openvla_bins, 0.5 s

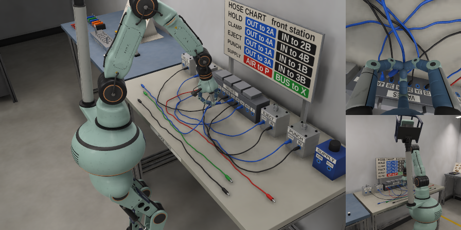R 183 -52 1708, 22 79 57, -23 -53 82, 0, tips 0 -8 134, 7 5 133, -7 4 134. Base. Camera 1004, -7 -83 -56

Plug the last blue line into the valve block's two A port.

129 103 190 125 73 89 49 128 128 128 128 128 128 128 128 128 128 128 128
